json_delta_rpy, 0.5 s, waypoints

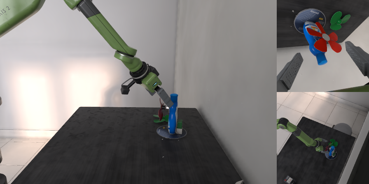R 540 -274 151, 67 -3 -74, 21 97 15, 99. Camera -29 -768 388, 65 71 -28, 73 -68 0

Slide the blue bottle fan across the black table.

{"arm": {"position": {"x": 3.9, "y": -29.9, "z": -11.9}, "rotation": {"roll": -7.3, "pitch": -6.7, "yaw": 38.9}}}
